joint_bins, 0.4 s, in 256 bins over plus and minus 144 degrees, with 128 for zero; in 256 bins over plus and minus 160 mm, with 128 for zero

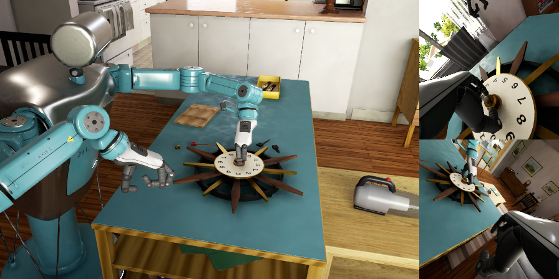R joints 109 77 -59 134 88 -78 33, 500 -263 162, 0 0 -100, 91 42 0, 28, tips 16 17 107, 17 77 107, 6 44 74. L joints 109 27 -81 67 110 -70 -49, 671 97 54, 0 1 -100, -8 100 1, 20, tips 17 -22 107, 17 -71 108, 6 -44 65. Torso joints 55. Base. Camera 772 -893 655, -18 87 -47, 98 21 1

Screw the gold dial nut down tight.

128 128 128 128 128 128 128 76 128 128 128 128 128 128 128 128 128 133 134 119 148 102 140 184 56 128 127 128 128 128 128 128 128 132 128 128 128 128
